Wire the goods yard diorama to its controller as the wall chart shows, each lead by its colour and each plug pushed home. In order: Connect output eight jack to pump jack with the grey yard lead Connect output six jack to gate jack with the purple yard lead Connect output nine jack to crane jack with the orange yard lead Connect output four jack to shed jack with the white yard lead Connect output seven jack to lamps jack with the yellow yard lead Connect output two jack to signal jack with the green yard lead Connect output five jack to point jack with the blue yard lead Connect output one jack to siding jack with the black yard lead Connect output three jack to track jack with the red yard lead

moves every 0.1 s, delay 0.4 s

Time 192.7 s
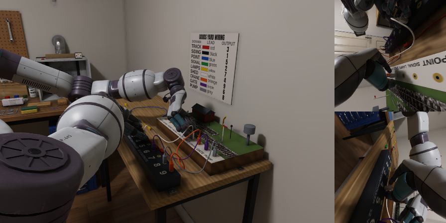C519 R475590456568569526472492596013t522534653i523581655m508555593e458539305 L524586455562571466548500588013t521465653i523418654m509446593e399560510

hold
hold
hold
hold
hold
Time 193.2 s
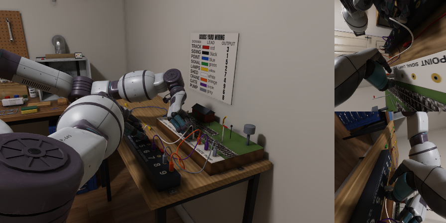C519 R475590456568569526472492596013t522534653i523581655m508555593e458539305 L524587455562571466548500588013t521465653i523418654m508446593e399560510

R498500499t500497500i500503500 L491497507t500498500i500502500m500500499e492500511
R496499499 L482494514t500496499e484503520
R493498498 L474491523t501487497i501511497m501500496e478505526
R491497498t500499500 L471490529t500499500i500501500m501500500
R492497497 L474489535499494502500t500496499i500504499m501500500
R492498497 L479491537499488505500t501491498i502509498m500500497
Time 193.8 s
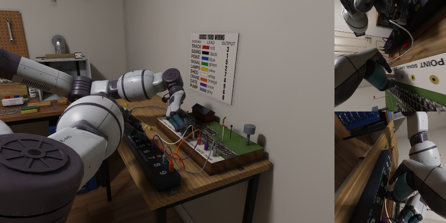C519 R475589456568569526472492596016t522532653i523583655m508555593e457539304 L521585457562571466548500588011t521464653i523419655m508446593e395561514

R492498497 L483490538499484507500t500502501i500497501m500500501
R492497497 L484490538499483507500t499506502i499495502e473497527
R492497497 L484490538499482507500e473495527
R492497498 L484489538499482507500
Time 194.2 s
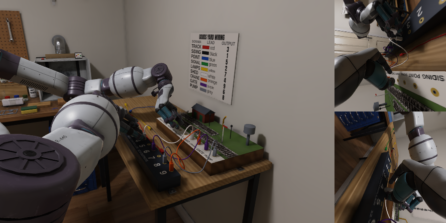C519 R471588455568569526472492596018t522531653i523584655m508555593e457539303 L509581471563573472540502592001t522457652i524426653m509446591e383563526

R492497498 L482488537499482507500t500502500
R493497497 L482488536499482507500
R493496497 L481489535499483506500
R493495498 L480490535499483506500
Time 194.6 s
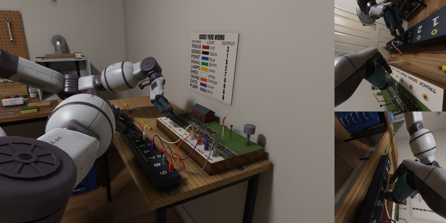C519 R467587453568569526472492596018t522531653i523584655m508555593e456539302 L502577488560579487514506599008t521462653i523421655m509446593e372562537

R494494499 L479491536499482507500
R494493499 L479493536499482507500e474488520
R494493499 L480495536500482507500
R495493499 L479496536500482507500
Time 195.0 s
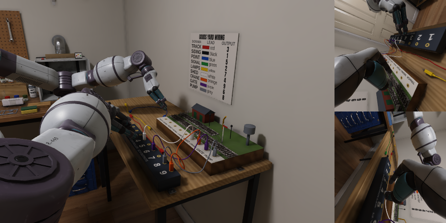C519 R464585452568569526472492596018t522531653i523584655m508555593e456539301 L494572504554584501487507599009t521463653i523421655m509446593e360559546

R497493500499499501500 L479499536499482507500
R497492500 L479501536499483507500
R497492501499498501500 L479501537500483507500
R497491501499498500500e504490502 L479502537500482506500
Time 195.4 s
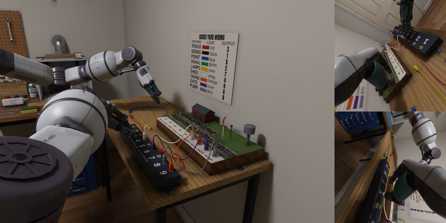C519 R462582452568569526472492596018t522531653i523584655m508555593e456538301 L484570520543589513460506591010t521463653i523421655m509446593e349554553

R498491501498498500500 L479502536498482505500
R498491501498498501500 L478503537496482504500
R499491502499498501500 L478503538495482503500
R499491502499498501500 L478503538494482502500e470492509
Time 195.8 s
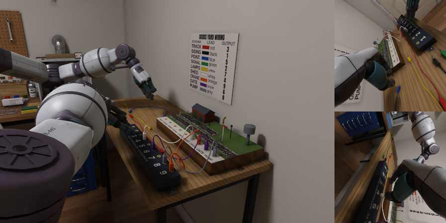C519 R461579452567570526469493595018t522531653i523584655m508555593e457535302 L474570536530593522437502578010t521463653i523421655m509446593e338551558

R500491502499498501500 L478503537493482502500
R500492502499498500500 L478502538494482501500
R500492501499498500500 L478503538494482501500
R500491501499498501500 L478503538494482501500
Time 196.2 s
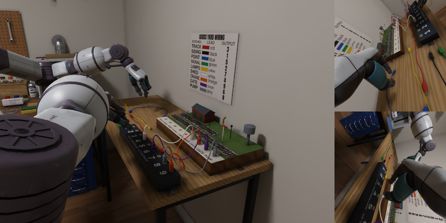C519 R460575453565571527467495594018t522531653i523584655m508555593e459531303 L464572552519596521419504558010t521463653i523421655m509446593e326548562

R500491502499498501500 L478504538494482502500
R500491502498498501500 L478503538494482502500
R500492502 L478503538494482501500
R501491502499499500500 L478503539494482501500e478488504
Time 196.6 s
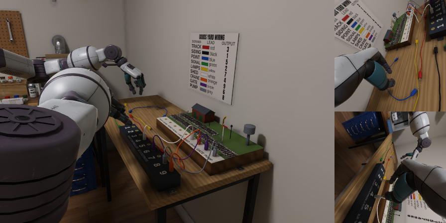C519 R460571453564572528464496593018t522531653i523584655m508555593e460528303 L454573568513598515406507534010t521463653i523421655m509446593e315546564

R500491502499498500500 L477504538494482502500
R500491502499498501500 L477502539494482501500
R500491502499498501500e503488503 L477504538494482501500
R500491502499498501500 L478506538494482502500
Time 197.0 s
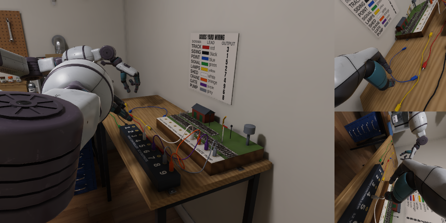C519 R460568454563573528462497592018t522531653i523584655m508555593e461524304 L444574583507599508400507507010t521463653i523421655m509446593e305542566

R500491502499498500500 L479511535494483502500
R500492502499498501500 L482517531494483501500
R501493502499498501500 L489523520495485501500
R501494502499499500500 L496524508496488501500
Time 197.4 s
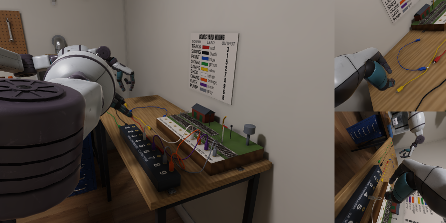C519 R460564455561574529459498591018t522531653i523584655m508555593e462520305 L434576600505600500402504480010t521463653i523421655m509446593e298538566

R500497501 L499518500498493501500
hold
hold
hold
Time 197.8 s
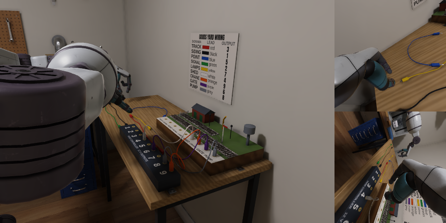C519 R460561456560574529456500590018t522531653i523584655m508555593e463517306 L429585608504600492409500459010t521463653i523421655m509446593e295539566

hold
hold
L504509491500503500500
L506517483500506500500
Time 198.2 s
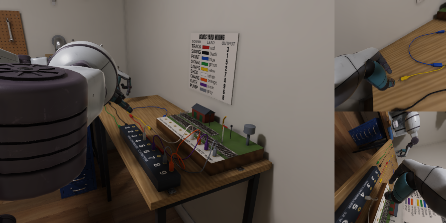C519 R459560456560574529456500590018t522531653i523584655m508555593e463517306 L429586608504600492410500457010t521463653i523421655m509446593e295539566

L507521481500507500500
L506518485500506500500
L504518489
L501516494500501500500
L500513497
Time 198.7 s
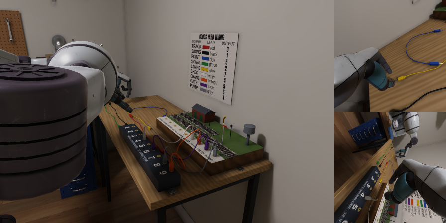C519 R460560456560574529456500590018t522531653i523584655m508555593e463517306 L430591603503600492408500462010t521463653i523421655m509446593e296542565

L500510499e500500500
L500508500
L500506501
hold
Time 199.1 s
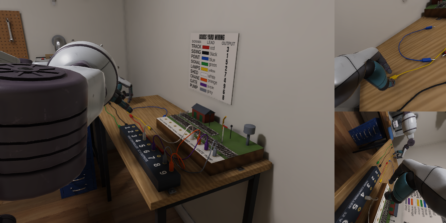C519 R460560456560574529456500590018t522531653i523584655m508555593e463517306 L432598600503600492406500466010t521463653i523421655m509446593e296545564

hold
Lt500496500i500503500
Lt500494500i500505500
hold
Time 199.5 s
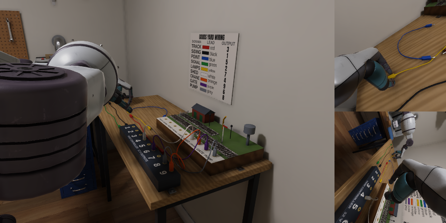C519 R459560456560574529456500590018t522531653i523584655m508555593e463517306 L432600599503600492406501466009t521463653i523422655m509446593e296545564

Lt500495500i501506500
Lt500495500i501507500
Li501507500
Lt500495500i501509499
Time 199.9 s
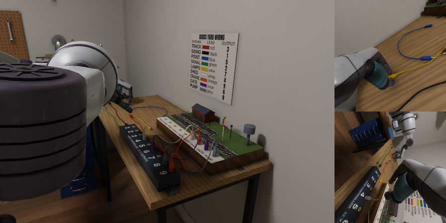C519 R460560456560574529456500590018t522531653i523584655m508555593e463517306 L432600600504600492406501466003t521459653i523423655m509446593e296545564

Lt500497499i501508498
Lt501492497i502513496m500500497
Lt502487495i503517494m500501496
Lt502485495i503517494
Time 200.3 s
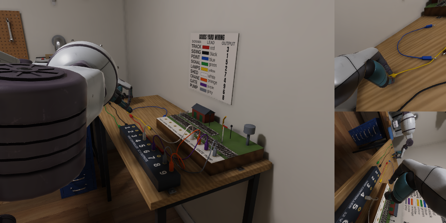C519 R459560456560574529456500590018t522531653i523584655m508555593e463517306 L432600600504600492406501466000t521455654i524426657m509446593e296545564

Lt502484495i503518494m500500496
Lt502485495m500500496
Lm500500496
Lm500500496
